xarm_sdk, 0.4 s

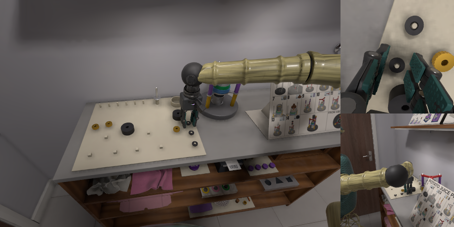R 643 -113 30, -1 0 -100, -17 99 0, 35. Base. Head -3 41. Camera 134 -5 525, 75 -4 -66, -5 -100 0
arm.set_servo_cartesian([642.7, -113.1, 30.0, 180.0, -0.3, -170.2])
arm.set_gripper_position(262)
base.move(0.0, 0.0, 0.0)
head.move(-2.8, 41.2)

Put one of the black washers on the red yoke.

arm.set_servo_cartesian([643.2, -112.7, 30.5, 180.0, -0.2, -170.4])
arm.set_gripper_position(72)
